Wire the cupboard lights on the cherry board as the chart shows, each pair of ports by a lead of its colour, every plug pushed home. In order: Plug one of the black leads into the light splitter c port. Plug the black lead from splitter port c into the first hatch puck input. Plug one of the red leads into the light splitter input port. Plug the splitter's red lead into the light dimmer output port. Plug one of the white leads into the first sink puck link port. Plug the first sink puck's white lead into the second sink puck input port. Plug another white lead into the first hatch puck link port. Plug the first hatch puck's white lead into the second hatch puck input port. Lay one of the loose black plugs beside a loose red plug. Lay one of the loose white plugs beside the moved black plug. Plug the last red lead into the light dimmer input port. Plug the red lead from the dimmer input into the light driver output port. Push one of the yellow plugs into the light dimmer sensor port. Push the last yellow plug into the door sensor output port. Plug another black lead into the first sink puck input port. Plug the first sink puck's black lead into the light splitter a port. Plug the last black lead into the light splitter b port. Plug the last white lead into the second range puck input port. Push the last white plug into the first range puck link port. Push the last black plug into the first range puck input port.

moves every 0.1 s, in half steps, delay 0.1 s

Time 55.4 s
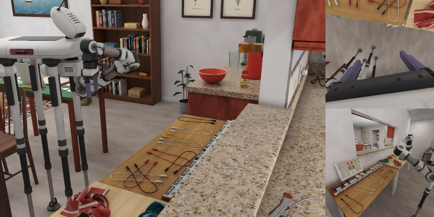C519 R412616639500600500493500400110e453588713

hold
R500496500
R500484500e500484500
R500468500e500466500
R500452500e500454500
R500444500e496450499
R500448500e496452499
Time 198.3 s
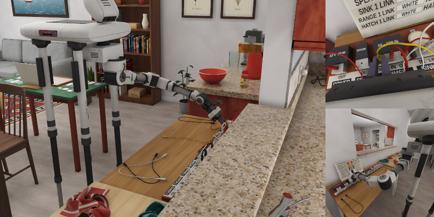C519 R597696725566567467456500410010e480634782

hold
hold
R498508500
R498498500
R498496500
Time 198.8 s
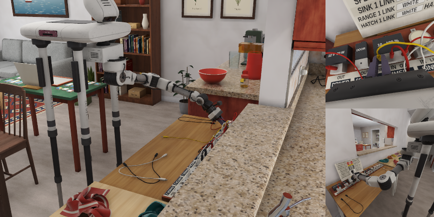C519 R598697725566568467456500410010e480635782

hold
hold
R500498500
hold
hold
hold
R498498500500500500514
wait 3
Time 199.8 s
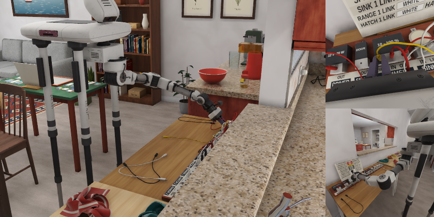C519 R598697725565569468456500410010e481634782

hold
hold
hold
hold
R493488503
R483474506500500502500
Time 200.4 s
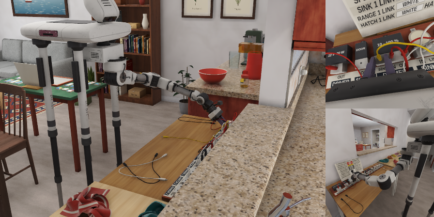C519 R598697725565569468456500410024e481634782

R466458509502498510500
R450450507505496521500
R429446503509494536500e495420519
R408446496513492548500e509402509
R392452490516490557500e514400502
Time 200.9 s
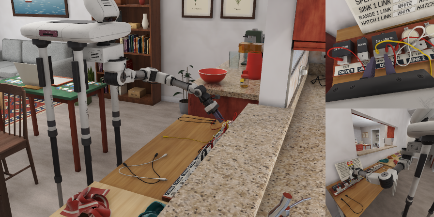C519 R588687727556578472458498409024e478624787

R385464485515488561500
R379476482515488561500e518428487
R378484478515490561500e523438481
R376494475515490561500
R375504471515488561500
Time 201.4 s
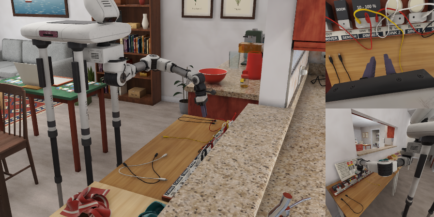C519 R559678724514598488470493405024e481603785

R377514471515488561500e534488473
R379522470515488561500e539498469
R387536471515490561500
R395550470515488561500
R417560475513488559500
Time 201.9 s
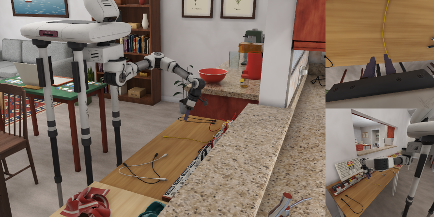C519 R529682717464593501483494402024e489601779

R440560483512490552500
R467550491510494540500
R484536498508496527500
R494520499e515518482
R498510500e507502491
